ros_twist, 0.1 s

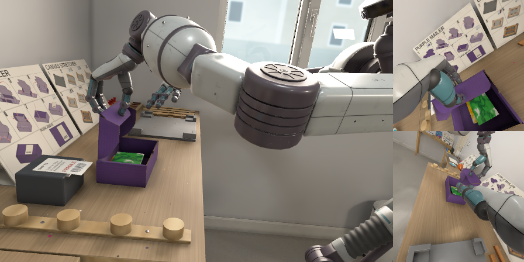R 754 -292 967, 1 15 -99, 43 89 14, 35, tips 73 128 92, 38 177 120, 6 189 126. L 904 -10 1024, -5 0 -100, -100 2 5, 29, tips 21 -30 153, 30 -80 154, 6 -80 154. Base. Camera 670 817 1227, -2 -96 -28, -99 0 10

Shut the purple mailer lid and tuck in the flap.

right_twist: {linear: {x: 0.000, y: 0.000, z: 0.000}, angular: {x: 0.00, y: 0.00, z: 0.00}}
right_gripper: {position: 0.035}
right_thumb: {thumb_x: 0.000, thumb_y: 0.000, thumb_z: 0.000}
right_index: {index_x: 0.000, index_y: 0.000, index_z: 0.000}
right_middle: {middle_x: 0.000, middle_y: 0.000, middle_z: 0.000}
left_twist: {linear: {x: -0.006, y: -0.002, z: -0.015}, angular: {x: 0.00, y: 0.00, z: 0.00}}
left_gripper: {position: 0.027}
left_thumb: {thumb_x: 0.004, thumb_y: -0.030, thumb_z: -0.001}
left_index: {index_x: 0.000, index_y: -0.021, index_z: -0.005}
left_middle: {middle_x: 0.000, middle_y: 0.000, middle_z: 0.000}
cmd_vel: {linear: {x: 0.000, y: 0.000}, angular: {z: 0.00}}
